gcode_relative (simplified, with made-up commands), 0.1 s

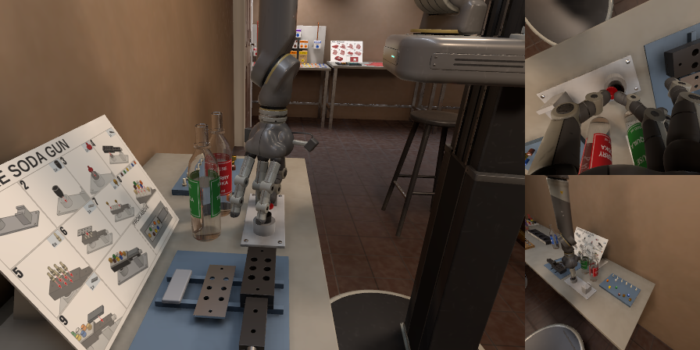R 403 161 93, 1 6 -100, 30 95 6, 4, tips 0 -15 175, 30 96 176, 0 12 177, -30 96 176. Base. Camera 298 879 451, 15 -91 -39, -98 -17 2

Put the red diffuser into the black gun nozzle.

G91 G1 X1.4 Y2.7 Z-1.7 A0.0 B0.0 C0.0 S0.0
